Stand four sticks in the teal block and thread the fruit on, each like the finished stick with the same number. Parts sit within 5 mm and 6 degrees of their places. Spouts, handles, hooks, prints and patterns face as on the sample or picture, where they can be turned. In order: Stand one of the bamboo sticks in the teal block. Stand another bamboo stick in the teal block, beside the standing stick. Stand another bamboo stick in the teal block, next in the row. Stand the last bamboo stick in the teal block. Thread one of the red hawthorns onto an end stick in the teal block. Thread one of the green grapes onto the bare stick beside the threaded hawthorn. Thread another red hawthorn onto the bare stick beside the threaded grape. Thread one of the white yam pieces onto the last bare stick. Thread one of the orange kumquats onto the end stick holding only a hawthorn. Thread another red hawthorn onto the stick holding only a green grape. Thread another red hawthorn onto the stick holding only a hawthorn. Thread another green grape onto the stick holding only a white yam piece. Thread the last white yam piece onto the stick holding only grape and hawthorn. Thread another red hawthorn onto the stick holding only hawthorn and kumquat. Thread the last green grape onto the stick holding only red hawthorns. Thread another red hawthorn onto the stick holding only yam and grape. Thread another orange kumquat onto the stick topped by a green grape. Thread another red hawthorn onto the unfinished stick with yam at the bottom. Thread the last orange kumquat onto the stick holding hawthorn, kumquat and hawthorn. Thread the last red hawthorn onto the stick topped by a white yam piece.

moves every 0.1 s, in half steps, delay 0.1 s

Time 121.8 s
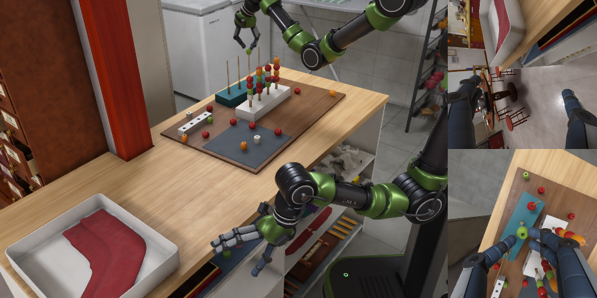C534 R515657681507599515597497477018t500482645i512517647m488517647e577644612 L495690416422560480558580515126t500575645i512426647m488426647e606673444

Rt500504500i500495500m500494500
Rt500505500i500495500m500494500
Ri500495500m500494500
Rt500505500i500495500m500494499
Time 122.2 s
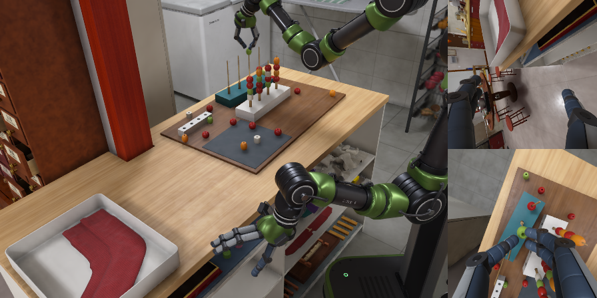C534 R515657681507599515597497477008t500486645i512512647m488511647e577644612 L495690416422560480558580515126t500575645i512426647m488426647e606673444

Rt500505500i500495500m500495499
Rt500505500i500495500
R501500499t500501500i500499500m500499500
R501504499t500503498i500497498m500497499
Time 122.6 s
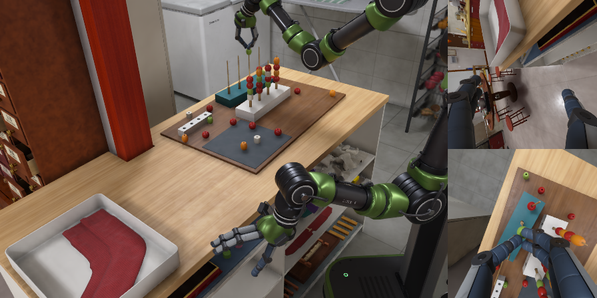C534 R515657681507599515597497477000t500493645i512506647m488505646e577644612 L495690416422560480558580515126t500575645i512426647m488426647e606673444

R501510501t500506497i500495498m500494498
R503516500t500508496i500493497m500493497
R503520500t500505498i500496498m500496498
R503526497t500501500i500500501m500499500
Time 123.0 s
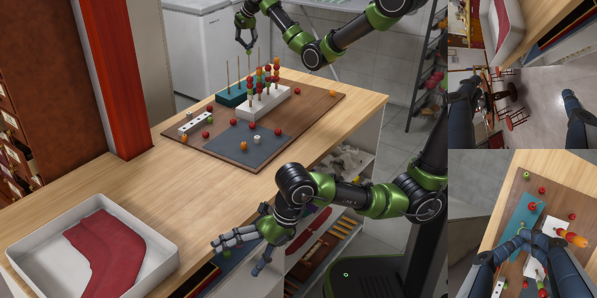C534 R514658681507599515597497477000t500495644i512503645m488502646e578644611 L495690416422560480558580515126t500575645i512426647m488426647e606673444

R503532497t500503499i500499500m500497499
R503540497t500506498i500496499m500495498
R501548499t500507497
R501558499t500506498
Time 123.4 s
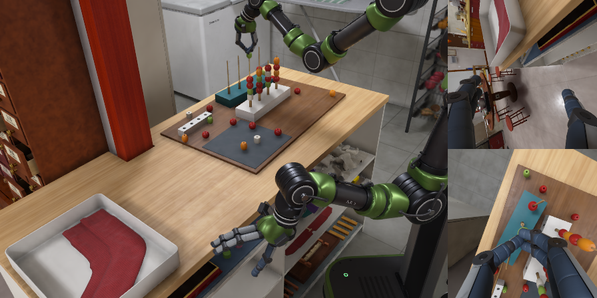C534 R515664681507599515597497477000t500495644i512501645m488502646e579647610 L495690415422560480558580515126t500575645i512426647m488426647e606673444

R501568499t500505498
R503576497
R504576499
R504574499
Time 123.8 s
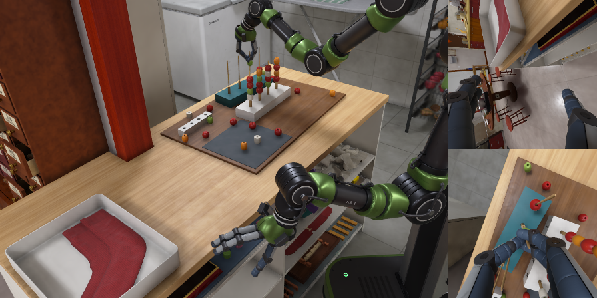C534 R514674681507599515597497477000t500496644i512500645m488502646e581650607 L495690415422560480558580515126t500575645i512426647m488426647e606673444

R504564499
R503550497
R503536497
hold
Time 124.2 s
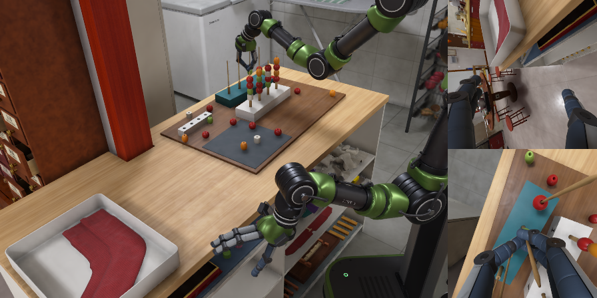C534 R514684681507599515597497477000t500496644i512500644m488502646e582652606 L495690415422560480558580515126t500575645i512426647m488426647e606673444

hold
hold
R506502497
R504498499t500499500i500505501m500502500
